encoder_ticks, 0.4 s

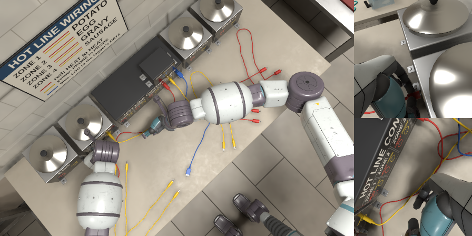R joints 80 38 -73 99 -110 63 -26, 741 10 88, 21 87 -44, 5 -46 -89, 12, tips 24 35 133, 26 81 135, 9 54 93. L joints 96 33 -93 79 -122 82 -31, 851 191 39, 27 -32 -91, 0 -94 34, 0, tips 24 -43 133, 28 -71 136, 9 -56 78. Torso joints 501. Base. Camera 539 7 1260, 13 -12 -98, -73 -68 -2
2955,2480,1214,3169,800,2767,1748,12,24,35,133,26,81,135,9,54,93,3135,2426,986,2950,661,2986,1700,0,24,-43,133,28,-71,136,9,-56,78,501,0,0,2048

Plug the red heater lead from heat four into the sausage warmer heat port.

2955,2479,1214,3166,801,2767,1746,12,24,35,133,26,81,135,9,54,92,3136,2414,989,2925,666,2984,1693,0,29,-61,123,31,-54,126,9,-56,77,501,0,0,2048
